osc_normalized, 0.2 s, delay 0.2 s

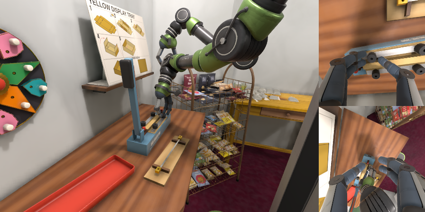R 527 -255 293, 0 0 -100, -90 -44 0, 30, tips 0 -24 146, 12 23 147, -12 23 147. L 487 -95 85, -2 -5 -100, 30 95 -6, 26, tips 0 23 145, 12 -21 146, -12 -21 146. Base. Camera 272 569 382, 31 -88 -35, -94 -34 2

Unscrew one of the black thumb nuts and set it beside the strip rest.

[0.000, 0.000, 0.000, 0.000, 0.000, 0.000, 0.52, 0.000, 0.000, 0.000, 0.000, 0.000, 0.000, 0.000, 0.000, 0.000, 0.003, -0.002, 0.001, 0.004, -0.004, -0.623, 0.58, 0.000, 0.000, 0.000, 0.000, 0.000, 0.000, 0.000, 0.000, 0.000, 0.000, 0.000, 0.000]
